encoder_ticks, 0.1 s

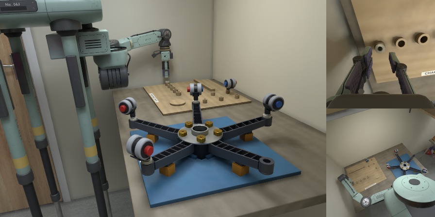R joints -93 100 85 74 -99 -98 28, 574 494 86, 0 -1 -100, -19 -98 1, 37. Torso joints 600. Base. Camera 197 -978 419, 21 91 -35, 97 -25 -6
994,3182,3017,2891,925,938,2372,37,600,0,0,2048

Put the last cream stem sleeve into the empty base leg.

996,3183,3018,2892,929,941,2370,37,600,0,0,2048
